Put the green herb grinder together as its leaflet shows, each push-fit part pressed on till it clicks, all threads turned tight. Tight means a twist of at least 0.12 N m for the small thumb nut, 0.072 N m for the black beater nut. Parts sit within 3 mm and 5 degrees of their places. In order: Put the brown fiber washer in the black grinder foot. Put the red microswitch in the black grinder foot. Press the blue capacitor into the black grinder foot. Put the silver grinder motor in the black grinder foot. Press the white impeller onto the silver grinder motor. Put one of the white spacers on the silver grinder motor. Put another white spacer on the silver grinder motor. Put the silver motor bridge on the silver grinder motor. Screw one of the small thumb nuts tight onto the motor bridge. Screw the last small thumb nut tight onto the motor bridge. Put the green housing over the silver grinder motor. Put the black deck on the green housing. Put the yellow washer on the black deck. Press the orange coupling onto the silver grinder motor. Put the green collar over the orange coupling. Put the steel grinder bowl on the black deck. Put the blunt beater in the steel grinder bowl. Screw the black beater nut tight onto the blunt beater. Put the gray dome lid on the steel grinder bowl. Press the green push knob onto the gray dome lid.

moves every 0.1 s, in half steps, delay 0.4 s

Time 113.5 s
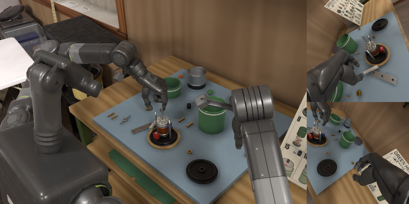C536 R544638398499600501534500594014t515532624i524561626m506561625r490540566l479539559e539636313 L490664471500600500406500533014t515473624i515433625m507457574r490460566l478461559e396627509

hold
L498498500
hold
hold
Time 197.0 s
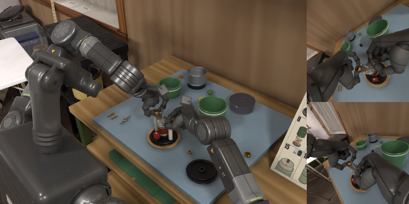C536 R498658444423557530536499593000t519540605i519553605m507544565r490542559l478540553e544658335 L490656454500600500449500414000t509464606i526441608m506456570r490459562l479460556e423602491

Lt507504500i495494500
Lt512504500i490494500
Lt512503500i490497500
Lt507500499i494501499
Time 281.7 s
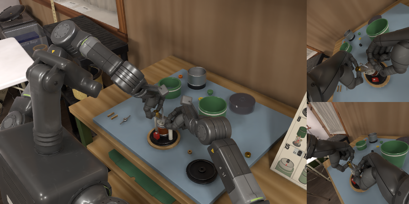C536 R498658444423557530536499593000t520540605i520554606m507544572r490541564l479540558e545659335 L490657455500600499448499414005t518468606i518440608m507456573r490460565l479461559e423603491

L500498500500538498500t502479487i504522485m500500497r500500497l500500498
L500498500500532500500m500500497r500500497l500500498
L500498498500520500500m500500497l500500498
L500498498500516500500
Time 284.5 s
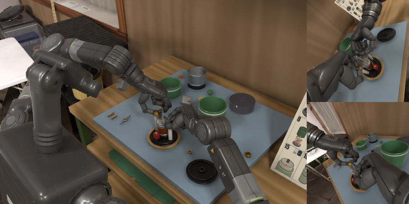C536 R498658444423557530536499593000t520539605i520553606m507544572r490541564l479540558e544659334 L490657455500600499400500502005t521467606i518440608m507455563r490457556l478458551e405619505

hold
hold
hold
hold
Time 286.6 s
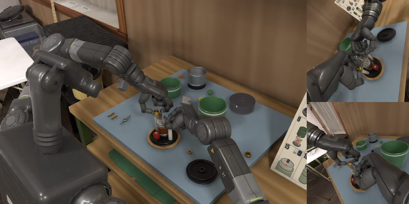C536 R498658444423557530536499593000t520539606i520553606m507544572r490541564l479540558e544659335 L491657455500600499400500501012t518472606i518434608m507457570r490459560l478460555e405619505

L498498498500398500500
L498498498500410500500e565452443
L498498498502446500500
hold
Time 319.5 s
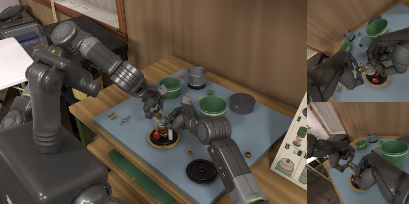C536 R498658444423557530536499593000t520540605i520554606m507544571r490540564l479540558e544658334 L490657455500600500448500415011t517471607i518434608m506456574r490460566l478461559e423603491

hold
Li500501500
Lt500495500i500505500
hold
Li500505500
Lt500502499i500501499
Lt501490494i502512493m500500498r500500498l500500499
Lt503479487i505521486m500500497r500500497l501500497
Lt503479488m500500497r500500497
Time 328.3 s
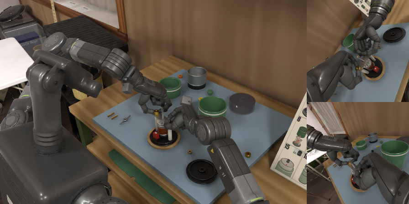C536 R498658444423557530536499593000t520539606i520553606m507544572r490540564l479540558e545659334 L490657455500600500401500485004t517465607i518438609m506455562r490457556l478458551e407618504

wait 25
Lt500477485i506528476
R500506500t499500500i500501501 Lt499488493i503516490
R500500500t500499500i500501500 Lt500501500i500501500
Li498499500
R498498498t500499500i500502500 Lt501502500i497497500
R498486498t500498500i500503501 Lt500502500i499497500
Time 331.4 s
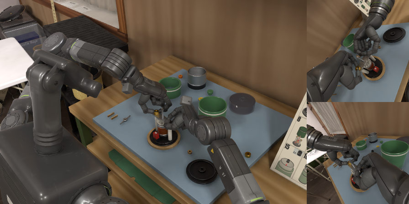C536 R498658444423557530536499593000t520539606i520553606m507544572r490540564l479540558e545659335 L490657455500600500401500485004t516465607i519438609m506455562r490457556l478458551e407618504

R498474498t500497500i500504501 Lt501503501i499496500
R498476500t499497500i499503501m500500501r500500501l500500501 Lt501505500m500501505r500500503l500500502
Rt498498500i499503501m500500502 Li499499499m500502507r500502506l500501504
Rr500500502l500500501 Lm500502507r500504505l501503504
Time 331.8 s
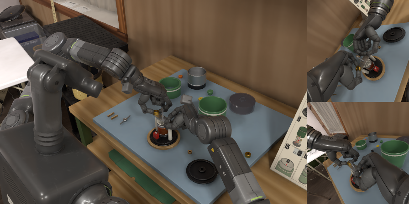C536 R498657444423557529536500593000t520537606i520555605m507544572r490540564l479540558e545658335 L490657455499600500401499485007t516467606i519437609m506455562r490457556l478458551e407618504

Rt498499500i499502501 Lm500500506r500502505l501502505
Rl501500501 Lm500500505r500499503l500500503
R500494498498502496500t499494500i499506500 L498492500498500498500t500495500i500505500r500500504l500500504
R504482496492506490500t499493500i499506500m499500501 L498480500496500498500m500500502
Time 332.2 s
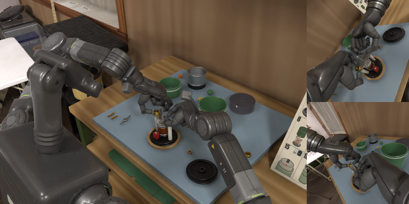C536 R498654444423557529536500593002t519534606i519559607m507544573r490540565l478539558e545657336 L490657455499600500401499485012t517472606i517434608m506456568r490458560l478459554e407618504

R516474493487510481500 L498474502488498497500i500505500
R533476488483514475500 L496480502478498495500i500505500e478512507
R555484481479516471500i500501500 L498488504468496492500t500499500i501505500e467526516
R571494475479516471500 L498490502464494492500t500498500e465530516
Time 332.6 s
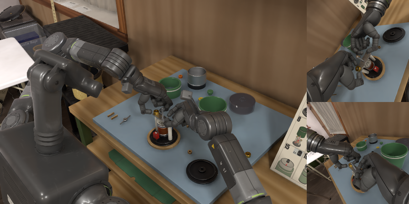C536 R498653444424558530537500593008t518531606i518563607m507544574r490540566l479539559e545655336 L490656455500600499401500485009t517470607i518436608m506457574r490459565l478461559e406618505

R586502470479514471500 L498490500462494492500t500497500
R596512467479514471500 L498492500462494492500t500497500
R598516467481514473500 L498492500462496492500
R598520467481514473500 L498492498462494490500t501496497i501506497m500500499r500500499l501500499
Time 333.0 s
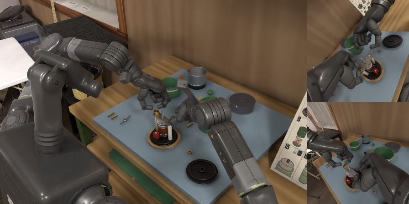C536 R505650441436572529545504589013t517527606i517566608m506544574r490540566l479539559e546648336 L490653455503599486401501484003t517467607i518441608m506457574r490460566l478461560e403620506

R598524467481514473500e497490484 L496494498464494490500t500499500i500501500m499500500r499500500l501500500
R596528467481514473500e497492486 L496496498468496492500t500498499i500503499m500500499r500500499
R592534468481514473500e497494488 L498496498470496493500t500500501i499497501m500500501r500500501
R588536470479516471500 L498498498470496495500
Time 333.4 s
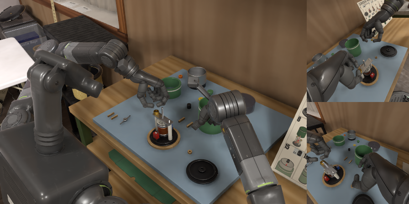C536 R525653435454586523554506584013t517527606i518567608m506544574r490540566l479539559e545644332 L490651454509592461402501479000t517464607i519443608m506457574r490460566l478461560e396627509

R573538476479516469500 L498502498472496495500
R559540481479516469500 L498502500474496495500
R539540488481512473500 L496502500474496493500
R518540493485510479500 L496504502472496493500
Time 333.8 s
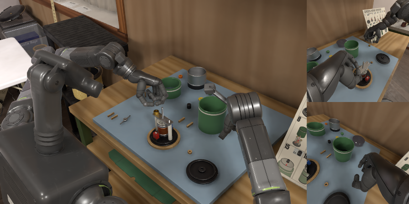C536 R546659428473595515563506577013t517527606i518567608m506544574r490540566l479539559e545642329 L490650453516579442403502476000t518462606i519446607m506457574r490460566l479461560e391634510

R504538498491506486500 L496510500476498495500
R498534500 L498516500486498497500
R498526500 L498516498
L498510498
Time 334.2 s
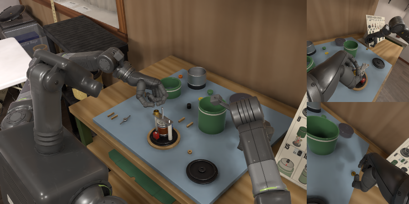C536 R559668423493600503572503569013t517527606i518567608m506544574r490540566l479539559e545642329 L491650453521566428404501473000t518462606i519444608m506457575r490460566l479461560e386639511

hold
hold
hold
hold
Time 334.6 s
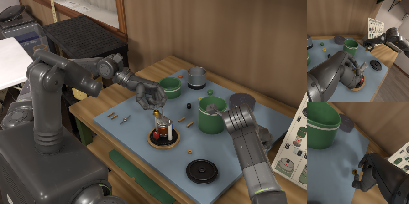C536 R560675423500600499574501567013t517527606i518567608m506544574r490540566l479539559e545645330 L490653453524557422404500471000t518462606i519444608m506457575r490460566l479461560e383644511

hold
R498498498
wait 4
R500498498
hold
hold
hold
R500500500
R500504500
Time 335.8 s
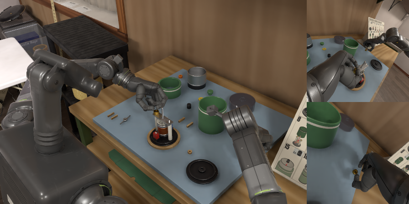C536 R561675423500600499574501567013t517527606i518567608m506544574r490540566l479539559e545645329 L490653453524558422404500471000t518462606i519444608m506457575r490460566l479461560e383644511

R500506500
R500508500
R500510498
R498512498
R498508500
R498506500
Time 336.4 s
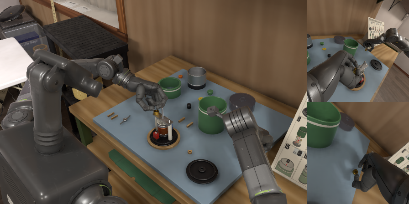C536 R561677423500600499574501567013t517527606i518567608m506544574r490540566l479539559e545645329 L490653453524558422404500471000t518462606i519444608m506457575r490460566l479461560e383644511

R498504500
R498504498
R498504498
R498504498
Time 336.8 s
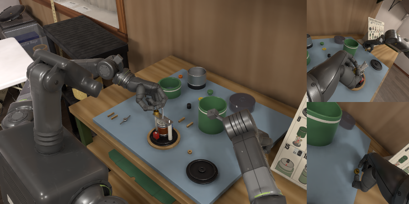C536 R561679423500600499574501567013t517527606i518567608m506544574r490540566l479539559e545646329 L490653453524558422404500471000t518462606i519444608m506457575r490460566l479461560e383644511

R498502500
R498502500500502500500
R498504500
hold
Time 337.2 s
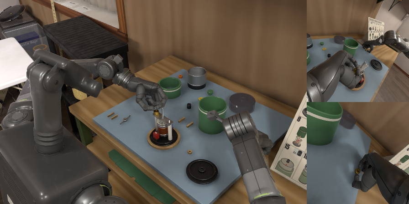C536 R561680423500600499574501567013t517527606i518567607m506544574r490540566l479539559e545647329 L490653453524558422404500471000t518462606i519444608m506457575r490460566l479461560e383644511

R498498500i499501501
Ri499501502
hold
R498498498
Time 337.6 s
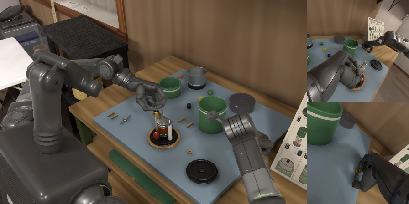C536 R561681423500600499575501567013t517527606i518566607m506544574r490540566l479539559e545647329 L490653453524558422404500471000t518462606i519444608m506457575r490460566l479461560e383644511

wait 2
Rt500503501i500496501
Rt501504500i501495500
Rt501504500i501495500
Rt501503500i501494500
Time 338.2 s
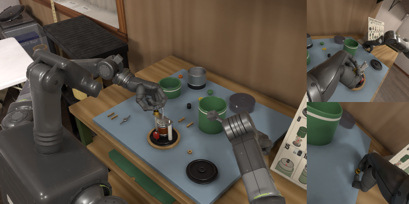C536 R561680423500600499574501567013t517527606i517566608m506544574r490540566l479539559e545647329 L490653453524558422404500471000t518462606i519444608m506457575r490460566l479461560e384644511

Rt500502500i500495500
Ri500497500
Rt500500499i500498499m500500499
Rt501502498i501496497m500500497r500500497l500500498
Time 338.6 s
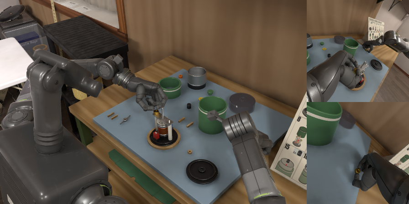C536 R561680423500600499574501567007t518531606i518562608m506544574r490540566l479539559e545647329 L490653453524558422404500471000t518462606i519444608m506457575r490460566l479461560e383644511

Rt501505498i501494497
Rt500504498m500500497r500500497l500500497
R498500500t500505498i501494498m500500497r500500497
Rt500505498i501493498m500500497r500500497l501501498
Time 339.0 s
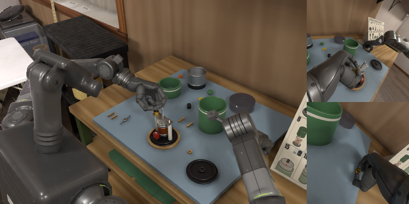C536 R561680423500600499574501567006t518531606i518560608m506544573r490540565l479539559e545647329 L490653453524558422404500471000t518462606i519444608m506457575r490460566l479461560e383644511

Rm501500497r500500497l501501498
Rm501500497r500500497l500501498
R498502498
Ri501493497m500500497r500501497l500500498
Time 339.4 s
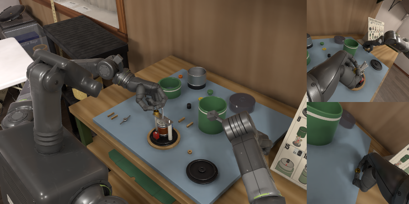C536 R561680423500600499574501567004t518532606i518560607m506544569r490540562l479540556e545647329 L490653453524558422404500471000t518462606i519444608m506457575r490460566l479461560e383644511

hold
Rm500501497l500501498
hold
R498498498500500500500r499501499
R498496498
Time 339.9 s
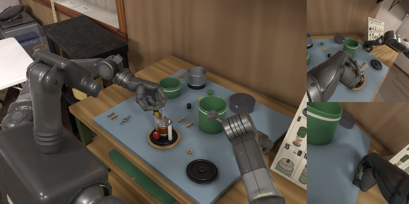C536 R561680423500600499574501567004t518532606i518560608m507544565r490541558l479541553e545647329 L490653453524558422404500471000t518462606i519444608m506457575r490460566l479461560e383644511

R498494498
R498488500
R498482500
R498478500500498500500
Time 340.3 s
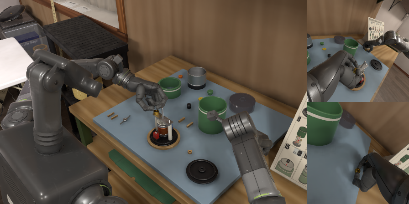C536 R561680423500600499574501567005t518532606i518560608m507545563r490542556l478542551e545647329 L490653453524558422404500471000t518462606i519444608m506457575r490460566l479461560e383644511

R496478500500494500500
R482468505500490500500
R461454512500484500500
R437442519500480500500
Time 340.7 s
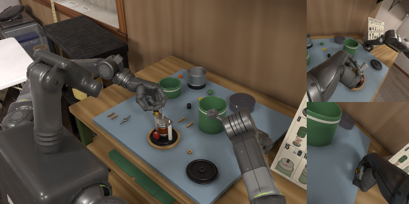C536 R561678423500600499574501567005t518532606i518560608m507545563r490542556l478542551e545646329 L490653453524558422404500471000t518462606i519444608m506457575r490460566l479461560e383644511

R421438526500480500500
R409440528500482500500
R404444529500484500500
R402446531500484500500
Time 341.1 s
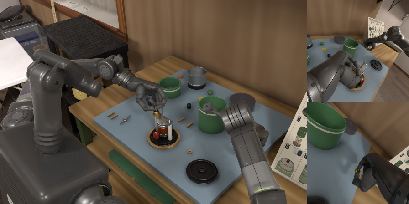C536 R556671425500600499568501573005t518532606i518560608m507545563r490542556l478542551e545644330 L490653453524558422404500471000t518462606i519444608m506457575r490460566l479461560e383644511

R402452531500484500500
R396454531502482500500
R396460531500482502500
R400466529500482502500e489462564
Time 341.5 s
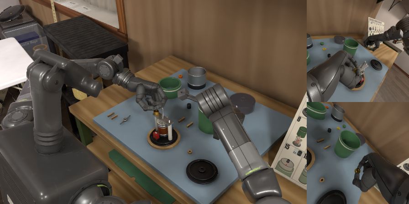C536 R536658431500600499558501582005t518532606i518560608m507545563r490542556l478542551e546637341 L490653453524558422404500471000t518462606i519444608m506457575r490460566l479461560e383644511

R406474529500482500500
R423488522502480500500
R437500517502480502500
R462514508500484502500
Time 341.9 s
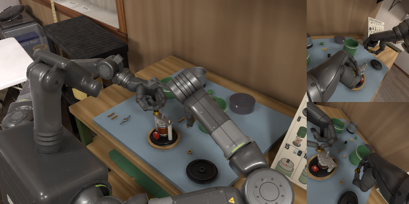C536 R515650438500600499547501588005t518532606i518560608m507545563r490542556l478542551e544630355 L490653453524558422404500471000t518462606i519444608m506457575r490460566l479461560e383644511

R484522503500490500500
R496520500
hold
hold
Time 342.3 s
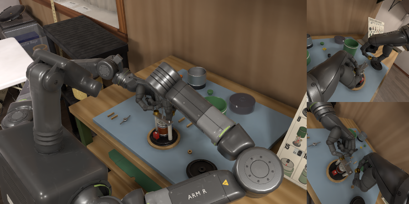C536 R502650442500600500535501594005t518532606i518560608m507545563r490542556l478542551e543628362 L490653453524557422404500471000t518462606i519444608m506457575r490460566l479461560e383644511

hold
hold
hold
hold
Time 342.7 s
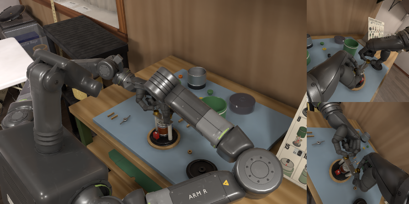C536 R502653442500600500534500594005t518532606i518560608m507545563r490542556l478542551e543629363 L490653453524557422404500471000t518462606i519444608m506457575r490460566l479461560e383644511

hold
hold
R500498496
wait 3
L500500498
L502504494
L502510492
Rt499505498r500501499 L502512492
L500512492
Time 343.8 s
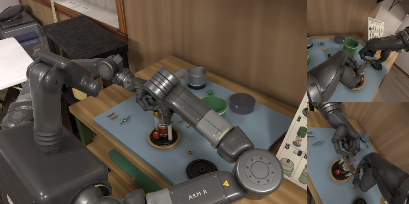C536 R502653442500600500534500594005t518532606i518560608m507545563r490542556l478542551e543629362 L490653453524557422404500471000t518462606i519444608m506457575r490460566l479461560e383644511

L500512492
R500498498 L500516492i500500501
Li500499502
L498512494t500497499i500501501m500500499r500500499l500500499
